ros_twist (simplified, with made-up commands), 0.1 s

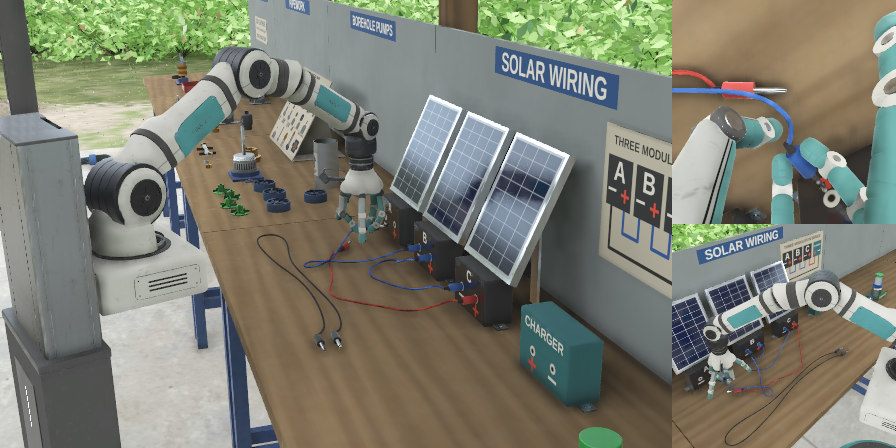R 705 206 49, 0 0 -100, 96 -26 0, 23, tips 0 -16 145, 98 -32 141, 14 16 146, -14 16 146, -98 -32 141. Base. Camera -403 -1512 719, 49 82 -31, 85 -52 -3

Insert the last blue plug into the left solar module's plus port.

twist: {linear: {x: 0.043, y: -0.014, z: 0.001}, angular: {x: 0.00, y: 0.00, z: 0.00}}
gripper: {position: 0.021}
thumb: {thumb_x: 0.000, thumb_y: 0.000, thumb_z: 0.000}
index: {index_x: 0.000, index_y: 0.000, index_z: 0.000}
middle: {middle_x: 0.000, middle_y: 0.000, middle_z: 0.000}
ring: {ring_x: 0.000, ring_y: 0.000, ring_z: 0.000}
little: {little_x: 0.000, little_y: 0.000, little_z: 0.000}
cmd_vel: {linear: {x: 0.000, y: 0.000}, angular: {z: 0.00}}
